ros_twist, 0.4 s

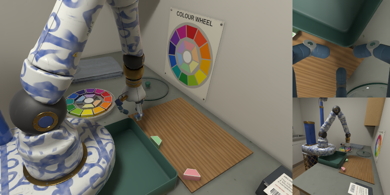R 376 148 97, 1 3 -100, 8 100 3, 39, tips 0 -27 133, 24 14 133, -24 14 133. Base. Camera 71 -413 614, 45 69 -56, 85 -53 3

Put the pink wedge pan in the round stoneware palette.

twist: {linear: {x: 0.054, y: -0.279, z: -0.006}, angular: {x: -0.01, y: 0.02, z: -0.57}}
gripper: {position: 0.039}
thumb: {thumb_x: 0.000, thumb_y: 0.000, thumb_z: 0.000}
index: {index_x: 0.000, index_y: 0.000, index_z: 0.000}
middle: {middle_x: 0.000, middle_y: 0.000, middle_z: 0.000}
cmd_vel: {linear: {x: 0.000, y: 0.000}, angular: {z: 0.000}}
